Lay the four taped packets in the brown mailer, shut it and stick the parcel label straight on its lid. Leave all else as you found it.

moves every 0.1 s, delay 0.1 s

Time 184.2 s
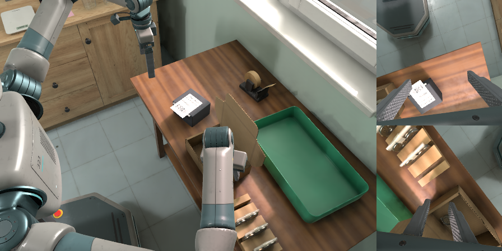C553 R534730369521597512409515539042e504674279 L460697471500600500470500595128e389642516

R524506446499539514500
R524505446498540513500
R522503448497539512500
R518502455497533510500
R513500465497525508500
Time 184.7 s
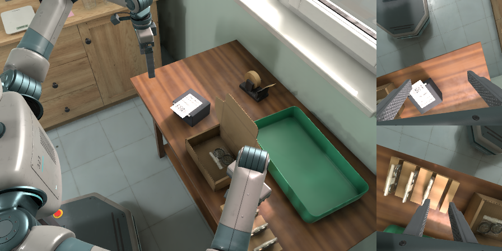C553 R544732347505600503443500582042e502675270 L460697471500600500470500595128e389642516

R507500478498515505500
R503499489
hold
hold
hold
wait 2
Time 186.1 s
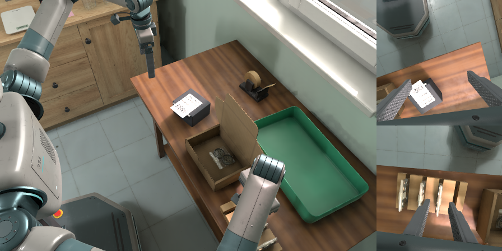C553 R546733340500600501458499591042e501675268 L460697471500600500470500595128e389642516

R499504499
R499510499
R499520499499500499500
R500527499
R500527499
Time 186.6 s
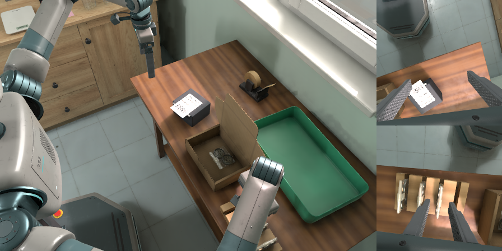C553 R547737340500600500458500591042e501676268 L460697471500600500470500595128e389642516

R500522499
R499513499
R499506500500500500460
R499501500500500500460
R499499500500500500473
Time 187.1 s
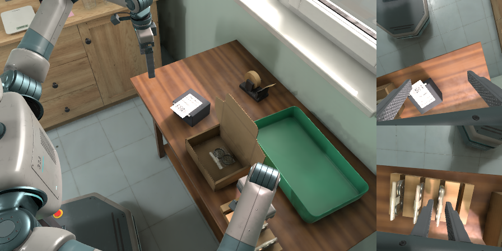C553 R547744340500600500458500591012e501680268 L460697471500600500470500595128e389642516

hold
R499498499
R499492499
R499484500
R499471501501497499500
R497461504501493498500
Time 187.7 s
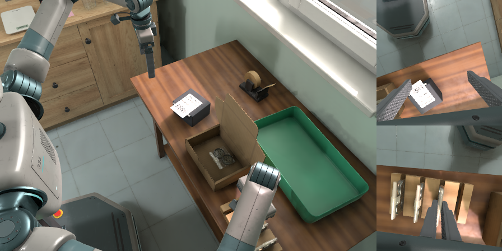C553 R547742340500600500458500591009e501680268 L460697471500600500470500595128e389642516

R494456510502484495500e501478502
R490455519502475493500
R485462531502468490500
R481470540502464489500
R479480547501463488500
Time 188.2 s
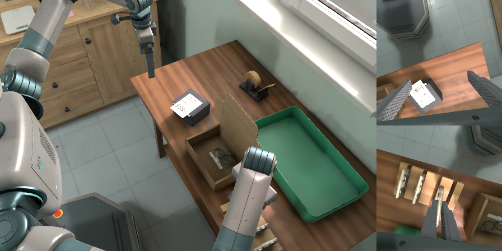C553 R544726346507600503438502578009e501672268 L460697471500600500470500595128e389642516

R478487550501463487500
R477493552500463486500e506495523
R478497553499463486500e507498527
R479500554497463485500e507497530
R480502554496463485500
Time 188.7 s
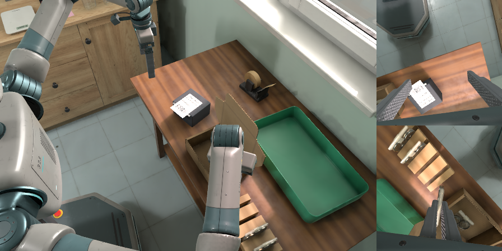C553 R536721366522597511409517537009e503669276 L460697471500600500470500595128e389642516

R481506554495464484500
R482507554494464483500
R484508554493465482500
R485509552493467483500
R488508544494472485500
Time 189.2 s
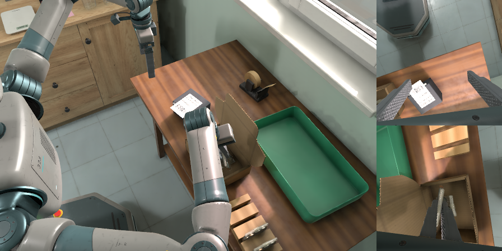C553 R529723388536591518409539486009e506669291 L460697471500600500470500595128e389642516

R491507533495479488500
R494504519497487493500
hold
R499500502500498499500
R500499499
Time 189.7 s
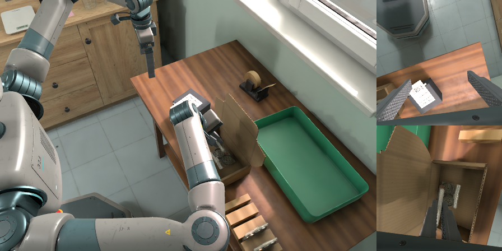C553 R525726401544587523424550459009e507669301 L460697471500600500470500595128e389642516

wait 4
R500499498
hold
hold
R499499498
hold
hold
R502503500
R504509502
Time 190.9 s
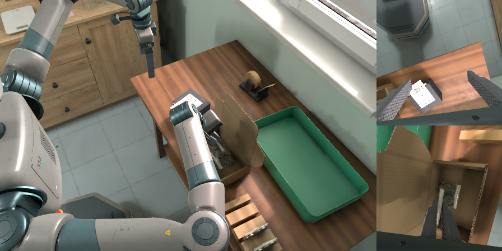C553 R525726401544587523424550459009e507670301 L460697471500600500470500595128e389642516

R509519504
R512527507e501516506
R514532508e501517507
R515532508e500519507 Le502502500
R512527506
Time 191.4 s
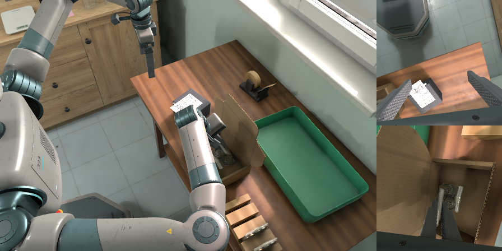C553 R529734403544587523424550459009e507674303 L460697471500600500470500595128e389642516

R509520505
R505511503
R502506501501500500521
R501501499
hold
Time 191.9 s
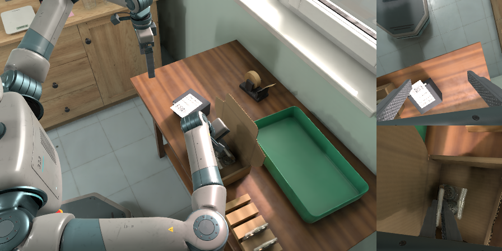C553 R533743406544587523424550459024e507679305 L460697471500600500470500595128e389642516

hold
R499499499
R497502498
R494505496
R489510493
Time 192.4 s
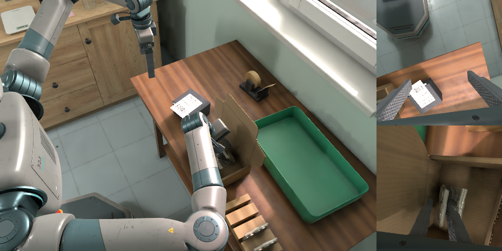C553 R533743406544587524424550459030e507679304 L460697471500600500470500595128e389642516

R485513491
R482507490
R482496490
R482478489500501500500
R484464486501504502512
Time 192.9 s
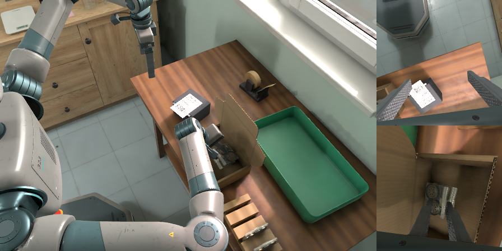C553 R528746403544586524424550459030e507682302 L460697471500600500470500595128e389642516

R489457478503511506500
R496457468505519511500e499478477 Le502501500
R506467456507527515500e498485466
R515477446508532518500e496492459 Le502498499
R521489440508535519500e494501456
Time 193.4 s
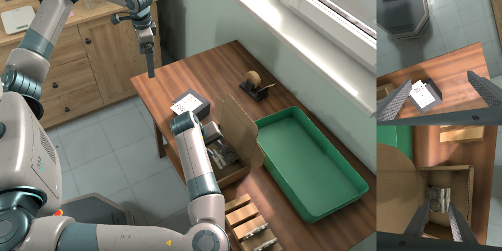C553 R524731393540589521414544476042e507674294 L460697471500600500470500595128e389642516

R524497437507536518500e493505455
R525501437505537517500e492505459
R527503438504537516500e492504463
R527505438503538516500
R528505438502538515500
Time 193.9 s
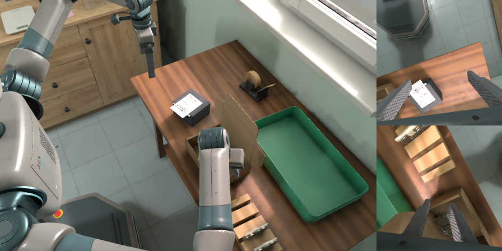C553 R534730369525596513406521526042e503675276 L460697471500600500470500595128e389642516

R527505438501538514500
R527505438499538514500
R526505438498538513500
R526504440497537512500
R521502449497532510500e497496491
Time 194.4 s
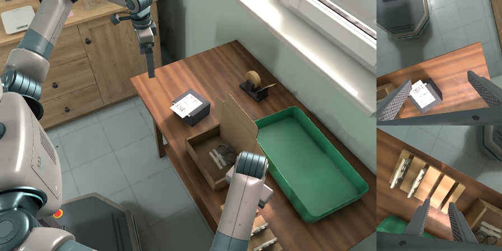C553 R545732344509599505430503572042e500676265 L460697471500600500470500595128e389642516

R516500461497525507500e498496496
R509499476498515504500
hold
hold
hold
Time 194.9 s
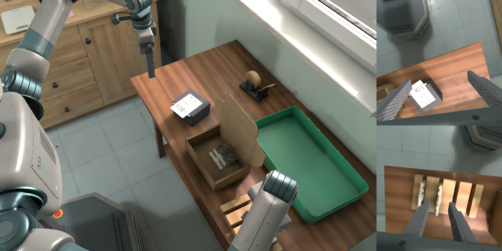C553 R552733329500600501457499590042e499675262 L460697471500600500470500595128e389642516

hold
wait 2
R499499501
hold
R499499501
hold
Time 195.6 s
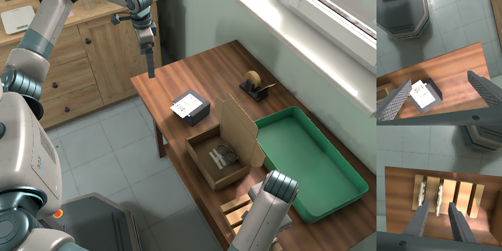C553 R552733329500600501457500591042e499675262 L460697471500600500470500595128e389642516

hold
R499504500
R499510500
R499520499499500500500
R499527499
R499527499
R499521500
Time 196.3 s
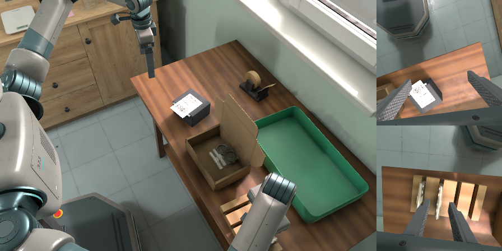C553 R552738329500600500457500590042e499678263 L460697471500600500470500595128e389642516

R499513500
R499505500500500499460
R499501499500501499460
R499499499500501500467
R499499499500500500500
